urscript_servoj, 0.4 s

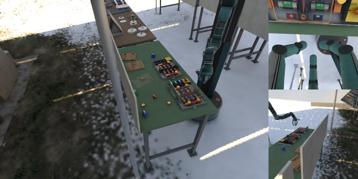R joints -3 16 93 12 -74 160, 516 42 973, -3 -2 -100, -92 -39 4, 34, tips 0 -25 153, 22 13 152, -22 13 153. Torso joints 834. Base. Camera 1645 205 1890, -56 -46 -69, -57 82 -9
servoj([-0.0522, 0.2766, 1.6301, 0.2124, -1.2874, 2.7965])
rq_move(197)
set_thumb([0.000, -0.025, 0.153])
set_index([0.022, 0.013, 0.152])
set_middle([-0.022, 0.013, 0.153])
set_torso([0.834])
set_base([0.000, 0.000, 0.0000])

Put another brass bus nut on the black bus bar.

servoj([-0.0523, 0.2763, 1.6316, 0.2124, -1.2890, 2.7971])
rq_move(196)
set_base([0.097, 0.002, 0.0342])
